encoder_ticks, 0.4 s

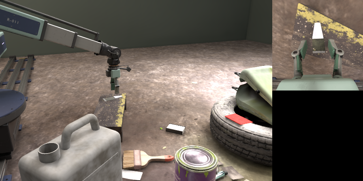R joints -19 68 135 135 0 -68 12, 691 215 148, 0 0 -100, 11 -99 0, 56. Torso joints 161. Base. Camera 363 -1138 654, 30 89 -35, 94 -33 -1
1837,2819,135,135,2049,1276,2189,56,161,0,0,2048

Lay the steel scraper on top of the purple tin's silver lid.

1838,2790,142,142,2049,1306,2189,56,161,0,0,2048
